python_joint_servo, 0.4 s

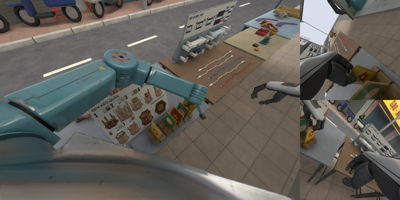R joints 77 71 -82 81 107 -48 -37, 520 -430 238, 3 -1 -100, 81 59 2, 21, tips 15 29 124, 24 65 125, 6 65 125. L joints 83 -7 -107 79 42 -62 60, 467 -128 159, 14 18 -97, -77 63 1, 8, tips 15 -35 124, 24 -59 125, 6 -58 125. Torso joints 404. Base. Head 15 56. Camera 108 18 648, 54 15 -83, 26 -97 0
right.servo_j([1.351, 1.247, -1.437, 1.406, 1.868, -0.835, -0.641])
right.gripper.move(0.021)
right.move_thumb(0.015, 0.029, 0.124)
right.move_index(0.024, 0.065, 0.125)
right.move_middle(0.006, 0.065, 0.125)
left.servo_j([1.442, -0.118, -1.866, 1.370, 0.730, -1.076, 1.056])
left.gripper.move(0.008)
left.move_thumb(0.015, -0.035, 0.124)
left.move_index(0.024, -0.059, 0.125)
left.move_middle(0.006, -0.058, 0.125)
torso.move(0.404)
base.move(0.000, 0.000, 0.000)
head.move(0.263, 0.978)

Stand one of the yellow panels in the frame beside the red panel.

right.gripper.move(0.022)
left.gripper.move(0.000)
left.move_thumb(0.015, -0.039, 0.124)
left.move_index(0.024, -0.051, 0.125)
left.move_middle(0.006, -0.053, 0.125)
head.move(0.261, 0.978)
